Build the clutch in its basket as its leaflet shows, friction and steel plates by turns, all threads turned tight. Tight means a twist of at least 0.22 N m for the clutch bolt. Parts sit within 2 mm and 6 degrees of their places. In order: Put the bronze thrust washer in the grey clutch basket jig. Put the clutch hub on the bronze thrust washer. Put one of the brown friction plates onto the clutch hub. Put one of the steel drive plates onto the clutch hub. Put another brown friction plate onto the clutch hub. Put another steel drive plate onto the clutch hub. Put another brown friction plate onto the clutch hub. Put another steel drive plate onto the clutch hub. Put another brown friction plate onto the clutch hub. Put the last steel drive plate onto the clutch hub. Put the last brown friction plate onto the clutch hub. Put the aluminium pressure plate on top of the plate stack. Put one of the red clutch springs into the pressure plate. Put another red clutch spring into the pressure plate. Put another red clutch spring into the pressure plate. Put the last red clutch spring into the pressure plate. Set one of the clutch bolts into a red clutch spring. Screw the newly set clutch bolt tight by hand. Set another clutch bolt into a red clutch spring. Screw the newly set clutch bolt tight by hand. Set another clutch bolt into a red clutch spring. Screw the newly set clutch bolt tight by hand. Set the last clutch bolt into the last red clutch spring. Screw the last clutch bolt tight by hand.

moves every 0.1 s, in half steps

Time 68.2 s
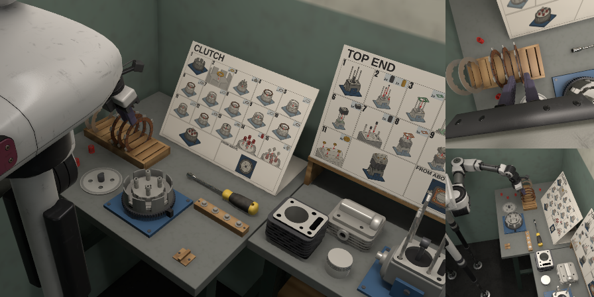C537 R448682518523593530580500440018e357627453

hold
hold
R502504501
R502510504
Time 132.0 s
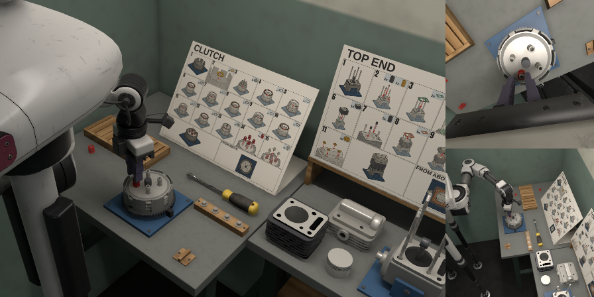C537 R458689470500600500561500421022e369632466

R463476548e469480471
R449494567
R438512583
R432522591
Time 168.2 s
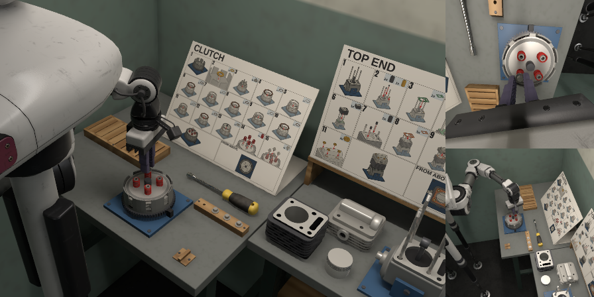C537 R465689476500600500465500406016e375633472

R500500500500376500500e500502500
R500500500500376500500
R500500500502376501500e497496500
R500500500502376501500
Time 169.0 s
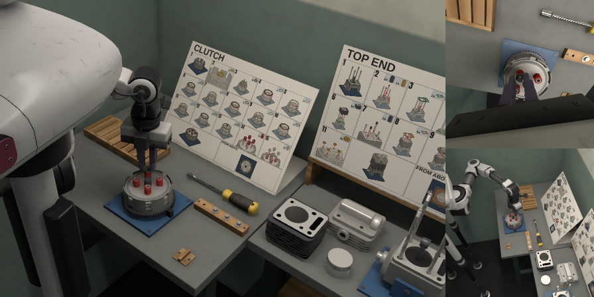C537 R465689476500600500600500492016e376633472

R500500500501374498500
R500500500502374501500
R500498500500376500500
R500500500500384500484
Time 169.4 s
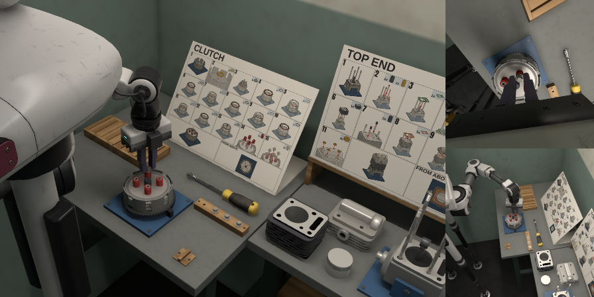C537 R465689476499600500570500571016e376633472

R500500500501424498500
R500500500500468500500
R500500500
hold
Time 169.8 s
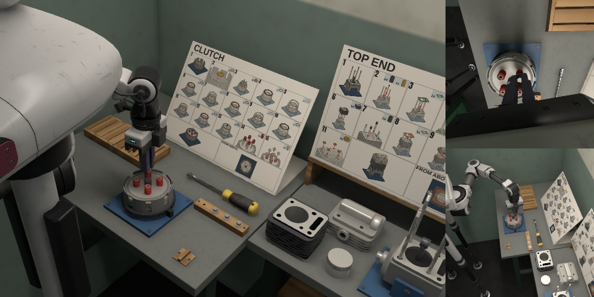C537 R465689476500600500542500591009e375634472

hold
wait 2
R500500500500550500500e500490500
R500500500500598500500
R500500500500622500500
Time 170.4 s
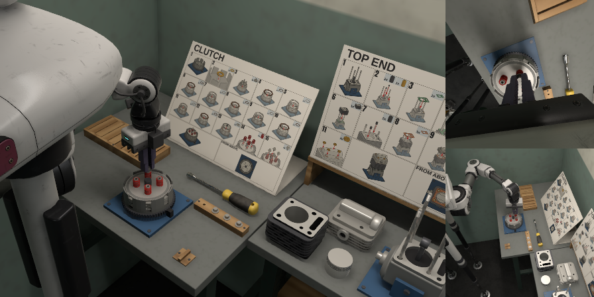C537 R465689476500600500576500565009e375633472

R500500500500622500500e500502500
R500500500499624502500
R500500500499626502500e503496502
R500500500499626502500
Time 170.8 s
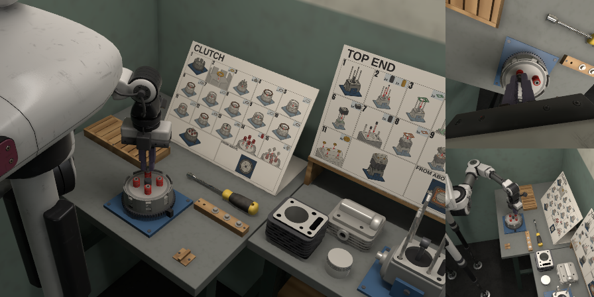C537 R465689476500600500600500494009e376633472

R498500499500624500500e498492499
R498500499500624500500
R498500499499624502500
R500500500499624502500e503498502
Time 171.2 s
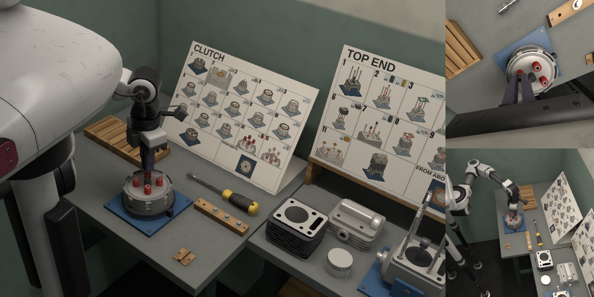C537 R465689476500600500551500414009e375633472

R499500502499624502500
R499500502500624500500e498496499
R499500502500624500500
R499500502500624500500e498498499
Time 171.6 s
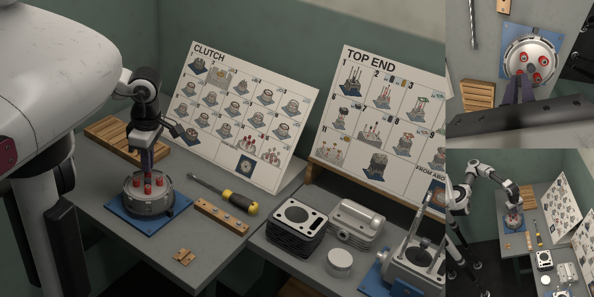C537 R465689476500600500467500406009e375633472

R499500502500624500500
R499500502500624500500e500492500
R499500502500626500500
R499500502500626500500
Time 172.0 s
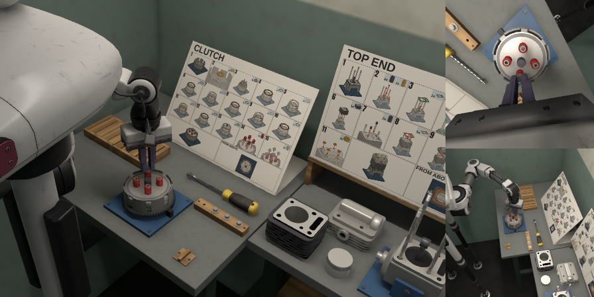C537 R465689476500600500406500465009e375633472

R499500502500624500500e504498501
R499500502500624500500
R499500502502624501500e502492501
R499500502500624500500
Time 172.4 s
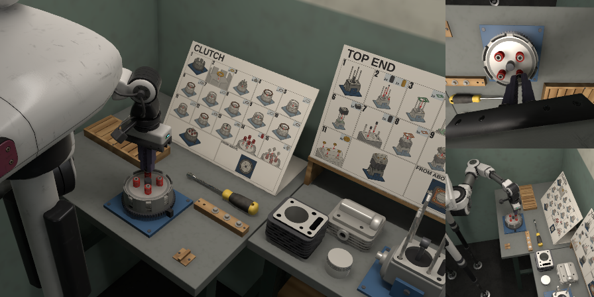C537 R465689476500600500413500549009e375633472

R499500502500616500510e500494500
R500500500500576500507
hold
R500500500500506500500
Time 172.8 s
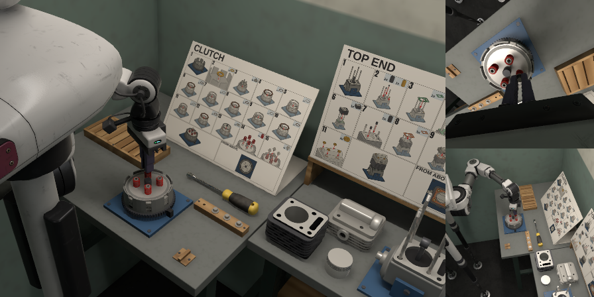C537 R465689476500600500443500582009e375632472

hold
hold
R500500500500492500500
R500500500500452500500
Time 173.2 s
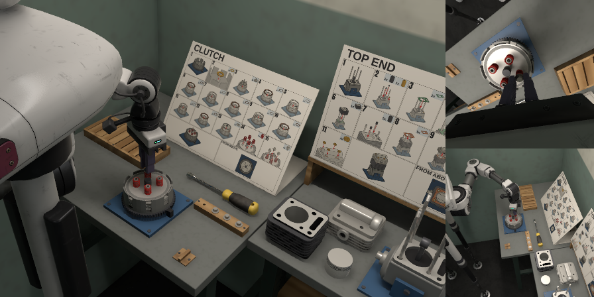C537 R465689476500600500439500580016e375632472

R500500500502406501500
R500500500502380501500
R500500500500376500500e504498501
R500500500500376500500
